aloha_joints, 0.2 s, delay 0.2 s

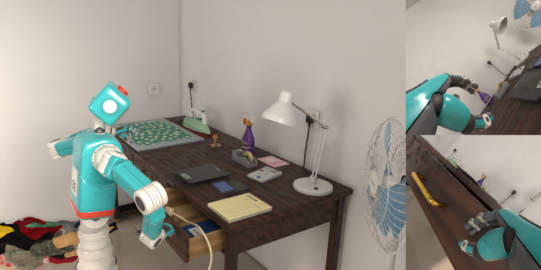R joints 70 77 -140 111 77 48 -12, 230 -178 66, 32 46 -83, 77 39 51, 13, tips 10 20 82, 16 43 83, 4 42 83, -6 27 43, -14 26 39. L joints 128 129 -109 123 136 -35 -57, 289 300 316, 67 -32 -67, -61 28 -74, 37, tips 10 -8 82, 15 -54 83, 4 -54 83, -6 -27 44, -14 -26 39. Torso joints 246. Camera -281 -1344 832, 48 83 -28, 87 -50 0
[2.239, 2.251, -1.903, 2.142, 2.381, -0.611, -0.990, 0.58, 0.010, -0.008, 0.082, 0.015, -0.054, 0.083, 0.004, -0.054, 0.083, -0.006, -0.027, 0.044, -0.014, -0.026, 0.039, 1.219, 1.337, -2.447, 1.945, 1.353, 0.839, -0.202, 0.20, 0.010, 0.020, 0.082, 0.016, 0.043, 0.083, 0.004, 0.042, 0.083, -0.006, 0.027, 0.043, -0.014, 0.026, 0.039, 0.246]

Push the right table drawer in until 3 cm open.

[2.239, 2.247, -1.907, 2.140, 2.380, -0.609, -0.991, 0.58, 0.009, -0.007, 0.082, 0.015, -0.055, 0.083, 0.004, -0.054, 0.083, -0.007, -0.027, 0.044, -0.014, -0.026, 0.039, 1.136, 1.287, -2.175, 1.833, 1.326, 0.679, -0.058, 0.20, 0.010, 0.020, 0.082, 0.016, 0.043, 0.083, 0.004, 0.042, 0.083, -0.006, 0.027, 0.043, -0.014, 0.026, 0.039, 0.246]
